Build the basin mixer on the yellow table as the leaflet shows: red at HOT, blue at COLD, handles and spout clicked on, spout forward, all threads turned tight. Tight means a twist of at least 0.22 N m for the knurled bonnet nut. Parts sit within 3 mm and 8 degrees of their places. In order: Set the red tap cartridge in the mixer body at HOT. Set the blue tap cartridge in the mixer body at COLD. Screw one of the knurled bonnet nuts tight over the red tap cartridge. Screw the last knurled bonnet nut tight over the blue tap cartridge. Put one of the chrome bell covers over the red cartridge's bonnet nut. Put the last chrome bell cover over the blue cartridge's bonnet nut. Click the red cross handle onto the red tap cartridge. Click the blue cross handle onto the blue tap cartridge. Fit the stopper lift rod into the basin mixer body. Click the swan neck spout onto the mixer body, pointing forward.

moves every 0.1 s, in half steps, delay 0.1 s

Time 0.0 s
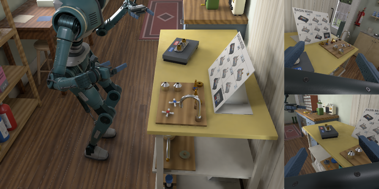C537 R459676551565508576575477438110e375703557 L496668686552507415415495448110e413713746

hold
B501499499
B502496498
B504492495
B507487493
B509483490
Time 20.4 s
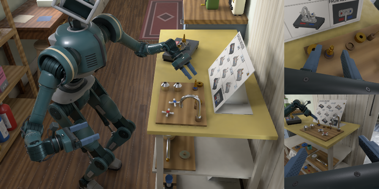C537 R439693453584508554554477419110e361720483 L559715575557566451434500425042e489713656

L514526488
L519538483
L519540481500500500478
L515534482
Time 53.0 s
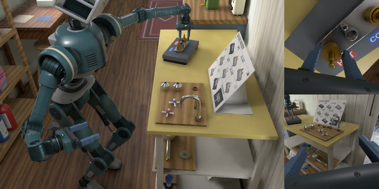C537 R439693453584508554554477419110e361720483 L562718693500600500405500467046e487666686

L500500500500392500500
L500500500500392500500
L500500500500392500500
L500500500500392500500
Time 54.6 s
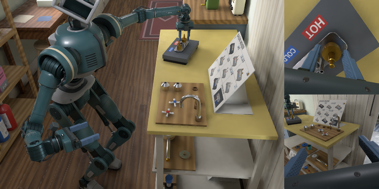C537 R439693453584508554554477419110e361720483 L562718693500600500591500542046e487666686

L500500500500392500500
L500500500500392500500
L500500500500396500500
L500500500500414500500
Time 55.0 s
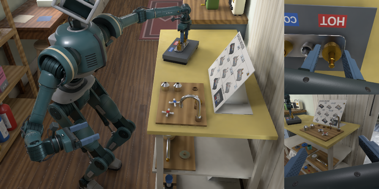C537 R439693453584508554554477419110e361720483 L562718693500600500544500590046e487667686

L500500500500438500500
L500500500500466500500
L500500500500488500500
hold
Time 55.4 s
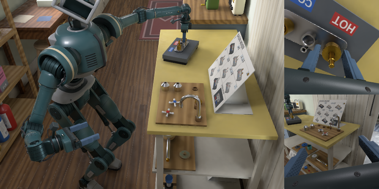C537 R439693453584508554554477419110e361720483 L562718693500600500516500599046e487667686

hold
L500500500500522500479
L500500500500546500500
L500500500500574500500
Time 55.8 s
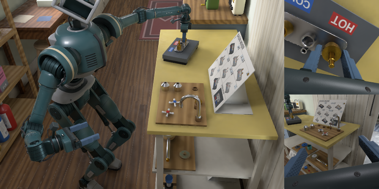C537 R439693453584508554554477419110e361720483 L562718693500600500531500595037e487667686

L500500500500592500500
L500500500500602500500
L500500500500606500500
L500500500500606500500
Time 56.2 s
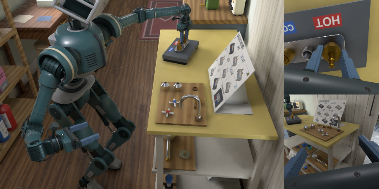C537 R439693453584508554554477419110e361720483 L562718693500600500586500551036e487666686

L500500500500604502500
L500500500500606502500
L500500500500606502500
L500500500500604502500
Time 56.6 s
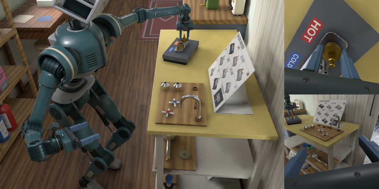C537 R439693453584508554554477419110e361720483 L562718693500600500597500478036e487666686

L500500500500604502500
L500500500500606500500
L500500500500602500500
L500500500500586500500
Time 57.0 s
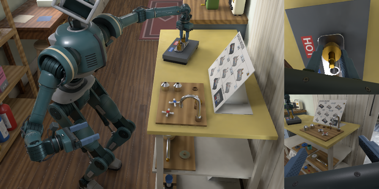C537 R439693453584508554554477419110e361720483 L562718693500600500549500413036e487666686

L502500500500570500500
L502500500500560500500
L500500500500558500500
L500500500500558500500
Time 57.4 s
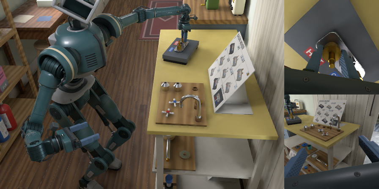C537 R439693453584508554554477419110e361720483 L562718693500600500513500401036e487666686

L500500500500556500500
L500500500500538500500
hold
hold
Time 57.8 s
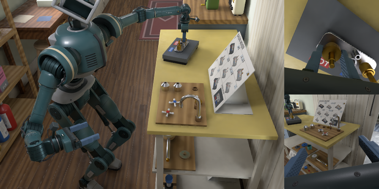C537 R439693453584508554554477419110e361720483 L562718693500600500488500401037e487666686

L500500500500524500500
L500500500500546500500
L500500500500556500500
L500500500500554500500
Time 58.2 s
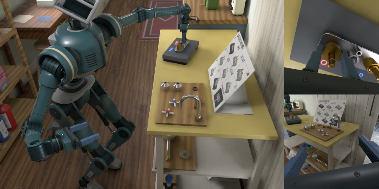C537 R439693453584508554554477419110e361720483 L562718693500600500464500407037e487666686

L500500500500536500500
hold
hold
L500500500500502500510
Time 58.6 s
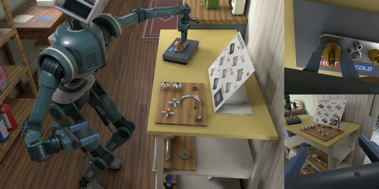C537 R439693453584508554554477419110e361720483 L562718693500600500451500413036e487666686

hold
hold
hold
L500496500
L501476496500496500500
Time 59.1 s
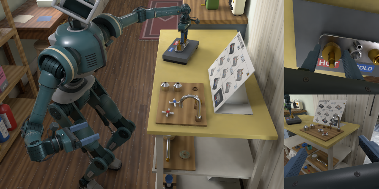C537 R439693453584508554554477419110e361720483 L562718693500600500450500413046e487666686

L500452490500488500500
L499428471500482500500
L501416449500476500500
L500424427502474500500
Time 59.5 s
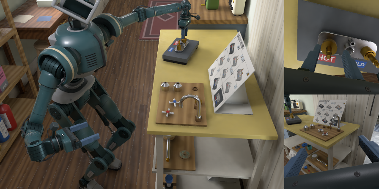C537 R439693453584508554554477419110e361720483 L562706689500600500458500409046e488665686

L501438411500474500514e521500485
L501456399500476502500
L500468394500476502500
L500480391500474500500e529512473
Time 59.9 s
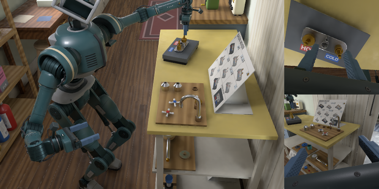C537 R439693453584508554554477419110e361720483 L562694670500600500476500403060e494666681

L500488391500474500500e527500474
L501496389498474500500e529494473
L501502387498474500500e532496467
L501506389500474500500e535490463
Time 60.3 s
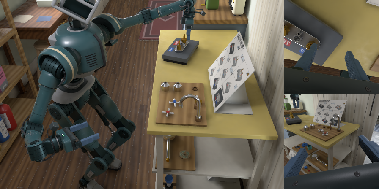C537 R439693453584508554554477419110e361720483 L562692647500600500495500400060e500666675

L501510389500476500500e533490461
L500514391498474500500e536492455
L500518391498474500500e537496450
L500520391498474500500e536500445
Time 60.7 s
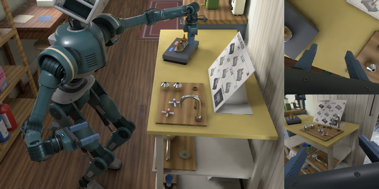C537 R439693453584508554554477419110e361720483 L562695623500600500513500401060e507664666

L500522391500474500500
L500526392500474500500
L500528392500476500500
L500530392498476498500
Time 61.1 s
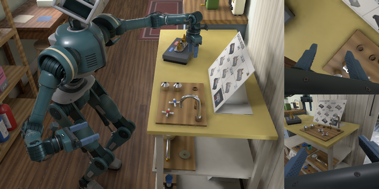C537 R439693453584508554554477419110e361720483 L562700597499600500533501406060e515666651

L502534393498474498500
L500538394500474500500
L499538396500476500500
L499540396498476500500
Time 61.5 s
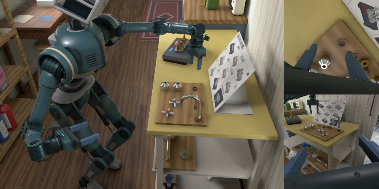C537 R439693453584508553554477419110e361720483 L562707578500600501549501413060e519669634

L499544398498474498500
L501548401500474498500
L501548401500476500500
L500548407500476500500
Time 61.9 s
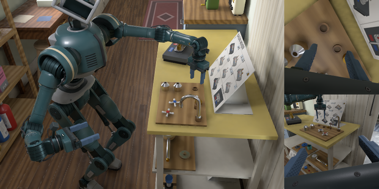C537 R439693453584508553554477419110e361720483 L562717556500600500564501423060e519672614

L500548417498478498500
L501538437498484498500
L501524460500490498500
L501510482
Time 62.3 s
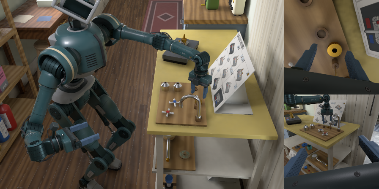C537 R439693453584508553554477419110e361720483 L562726541500600500574500433060e515673598

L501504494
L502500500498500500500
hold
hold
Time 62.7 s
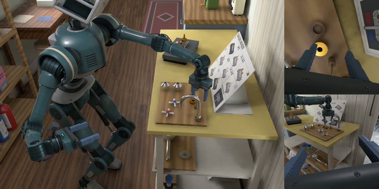C537 R439693453584508554554477419110e361720483 L562726539500600500575500434060e515673598

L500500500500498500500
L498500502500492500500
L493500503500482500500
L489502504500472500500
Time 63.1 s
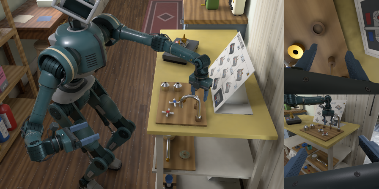C537 R439693453584508554554477419110e361720483 L561726539500600500578500437060e515673599

L487502504500466500500
L487502504500462500500
L487502504500462500500
L487502504500464500500
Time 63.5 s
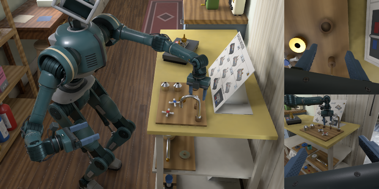C537 R439693453584508554554477419110e361720483 L559727540500600500591500459060e516675602

L487500502500466500500
L491500503500474500500
L493500503500484500500
L498500502500492500500
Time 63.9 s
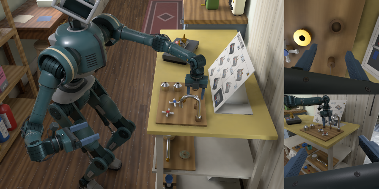C537 R439693453584508554554477419110e361720483 L557727541500600500598500480060e516676604

L498500500
hold
hold
L489500504500508500500
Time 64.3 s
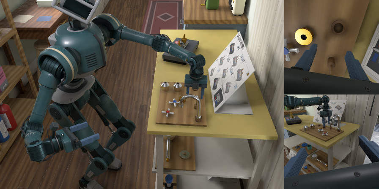C537 R439693453584508554554477419110e361720483 L556727541500600500598500481060e516676604

L476500508500518500500
L461500514500528500500
L453500516500534500500
L450502520500536502500
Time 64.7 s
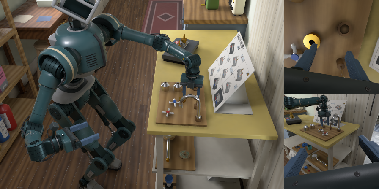C537 R439693453584508554554477419110e361720483 L549727543501600500593499464060e517679611

L454500519500534502500
L465500512500526502500
L477500506502518500500
L489500502
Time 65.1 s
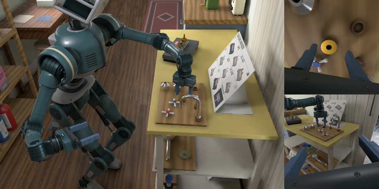C537 R439693453584508554554477419110e361720483 L541727546500600500584500446060e517680617

L498500502500502500500
hold
hold
L500518500
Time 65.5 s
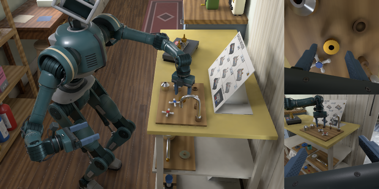C537 R439693453584508554554477419110e361720483 L541727547500600500584500445060e517681617

L500536500500500500485
L500540500
L500532500
L498518500
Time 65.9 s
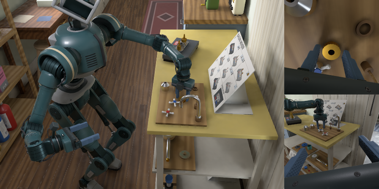C537 R439693453584508554554477419110e361720483 L541734547500600500584500445045e516683617

hold
hold
L500500500500500500480
hold
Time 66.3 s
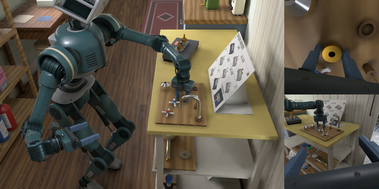C537 R439693453584508554554477419110e361720483 L541735546500600500584500445043e516684617

hold
hold
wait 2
L500496500
L501486504500498500500
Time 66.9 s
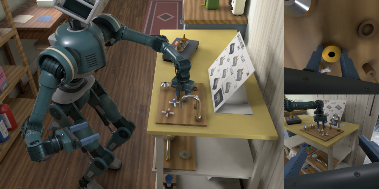C537 R439693453584508554554477419110e361720483 L541734547500600500584500445036e516684617

L503460521500488500500
L503438541500476500500
L505432568500468500500
L507440588500464502500
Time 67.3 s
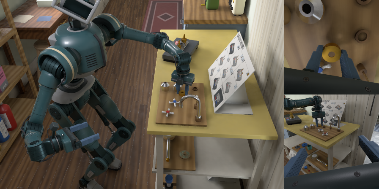C537 R439693453584508554554477419110e361720483 L541722557501600500592499461036e517680625

L509450601500464502500
L508458605500464500500
L508466609500464500500
L508470609500462502500
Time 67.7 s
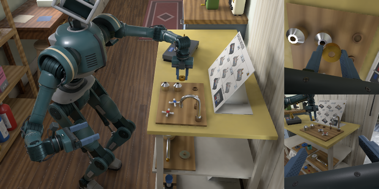C537 R439693453584508554554477419110e361720483 L543714576501600500599499484036e515677644

L509472611500462502500
L509474611500464500500
L509478611502464500500
L509478611502464502500
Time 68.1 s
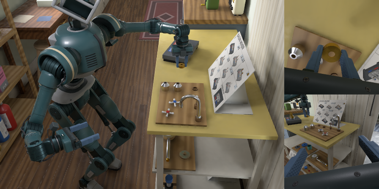C537 R439693453584508554554477419110e361720483 L545709600500600500599500511036e508673662

L509480611500464500500
L507482611500464500500
L507484611500464500500
L509484613500464500500
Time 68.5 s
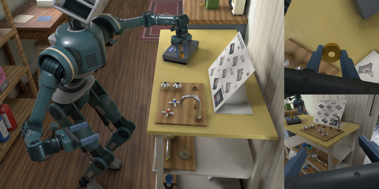C537 R439693453584508554554477419110e361720483 L547705623500600500593500537036e498668677

L509486613500464500500
L509486613500464500500
L509490613502464500500
L509492613502464500500
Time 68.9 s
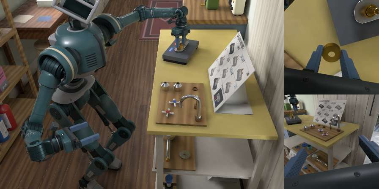C537 R439693453584508554554477419110e361720483 L549702647500600500580500560036e487662687

L508496609500464500500
L507498599500468500500
L505502576502476500500
L504506549502484500500
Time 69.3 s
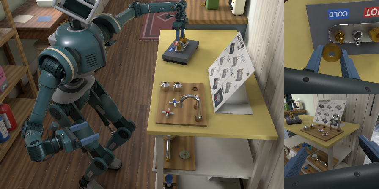C537 R439693453584508554554477419110e361720483 L551702669500600500563500577036e480658691

L502506525
L501502508500496500500
hold
hold
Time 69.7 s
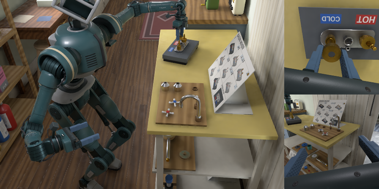C537 R439693453584508554554477419110e361720483 L551703671500600500561500579036e480657691

L499506496
L497514495
L496528497
L500536498
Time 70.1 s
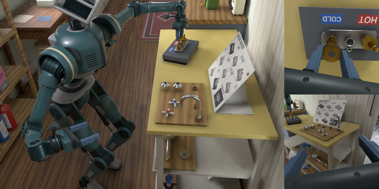C537 R439693453584508554554477419110e361720483 L550706670500600500561500579036e479657692

L500542500
L500540500
L500534500
L500524500
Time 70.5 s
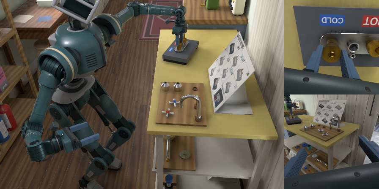C537 R439693453584508554554477419110e361720483 L550715670500600500561500579036e479657692

L500518500
L500516500
hold
hold
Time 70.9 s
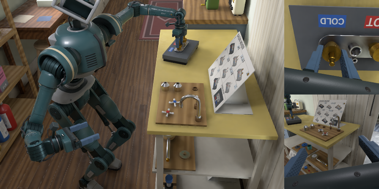C537 R439693453584508554554477419110e361720483 L550717670500600500561500579036e479658692

L500504498500524500500
L500504498500550500500
L500504498500580500500
L500504498500602500500
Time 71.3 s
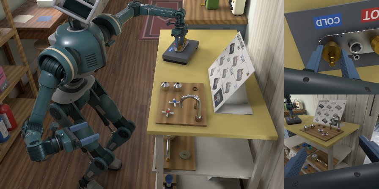C537 R439693453584508554554477419110e361720483 L550717670500600500583500556036e479657692

L500502498500614500500
L500502498500616500500
L500502498500616500500
L500502498500616500500
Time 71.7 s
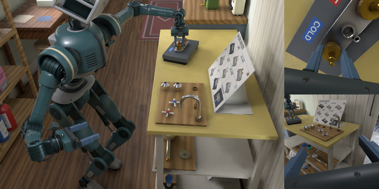C537 R439693453584508554554477419110e361720483 L550717670500600500597500477036e479657692

L500502498500614502500
L500502498502614502500
L500502498502614500500
L500502498502616500500
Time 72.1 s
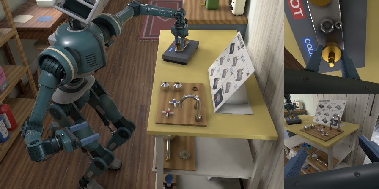C537 R439693453584508554554477419110e361720483 L550717670500600500549500413036e479657692

L500502498502616500500
L500502498502614502500
L500502498502614502500
L500502498502614500500
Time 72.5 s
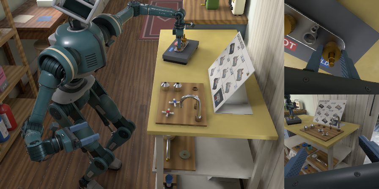C537 R439693453584508554554477419110e361720483 L550717670500600500469500405036e479657692

L500502498500614500500
L500502498500614500500
L500502498500614500500
L500502498500614500500
